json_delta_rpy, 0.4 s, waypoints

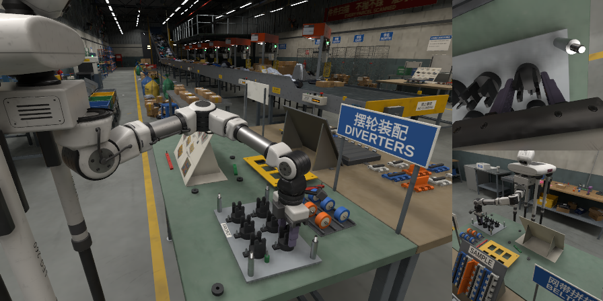R 723 -155 47, 1 1 -100, -1 -100 -1, 47. Base. Camera 383 -651 534, 29 89 -36, 95 -31 -1

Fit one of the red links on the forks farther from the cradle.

{"arm": {"position": {"x": 13.6, "y": 19.1, "z": 64.8}, "rotation": {"roll": -0.4, "pitch": 0.2, "yaw": 0.0}, "grip": 0.40}, "base": {"forward": 0.4, "left": -0.5, "turn_left": 0.0}}
